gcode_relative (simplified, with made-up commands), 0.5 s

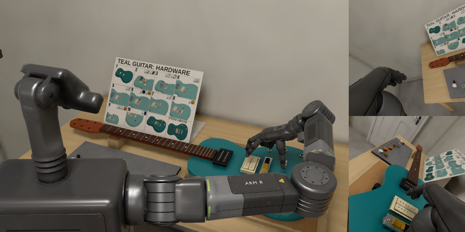R 381 -538 112, 1 13 -99, 45 89 12, 96, tips 15 -12 123, 24 105 124, 6 106 126, -10 40 66, -21 39 60. L 388 268 461, 1 -1 -100, -100 0 -1, 96, tips 15 12 123, 21 -106 124, 4 -106 125, -13 -107 122, -28 -104 102. Base. Camera -529 -263 817, 86 2 -51, 1 -100 -2

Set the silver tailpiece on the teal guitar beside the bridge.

T1 G91 G1 X12.2 Y65.9 Z-0.7 A-0.5 B0.3 C-3.8 S79.3
T1 M100 (thumb) -0.7 13.0 1.0
T1 M100 (index) -0.1 -15.4 0.4
T1 M100 (middle) 0.2 -11.5 -0.5
